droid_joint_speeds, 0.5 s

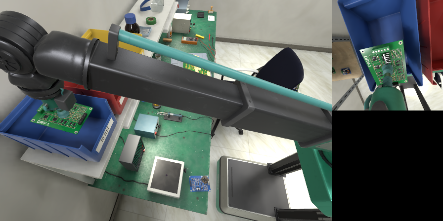R joints -11 112 245 257 0 -99 11, 988 183 614, 22 4 -98, 1 -100 -4, 0. Torso joints 691. Camera 693 328 927, 13 -55 -83, -98 -20 -1

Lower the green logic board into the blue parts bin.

[0.02, -0.20, 0.044, 0.043, -0.01, -0.20, -0.02, 1.00, 0.000]
